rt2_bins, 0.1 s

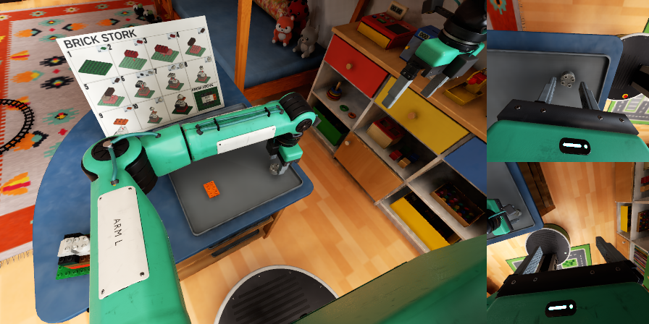R 422 -331 306, 0 0 -100, 0 -100 0, 110. L 495 -93 50, 1 -1 -100, -100 3 -1, 48. Base. Camera 199 184 607, 49 -27 -83, -37 -92 8

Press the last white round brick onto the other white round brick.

0 128 128 128 128 128 128 0 128 128 125 129 128 128 145 128 128 128
